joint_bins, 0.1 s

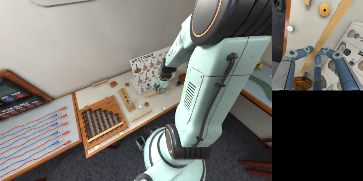R joints 29 12 133 8 29 -26, 287 -164 105, 0 0 -100, 99 -16 0, 16, tips 0 -21 147, 9 6 147, -13 8 146. Torso joints 276. Base. Camera 34 176 693, 48 -27 -83, -48 -88 0

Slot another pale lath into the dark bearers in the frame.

113 127 124 124 132 147 1 128 128 128 128 128 128 128 128 128 128 128 128 128
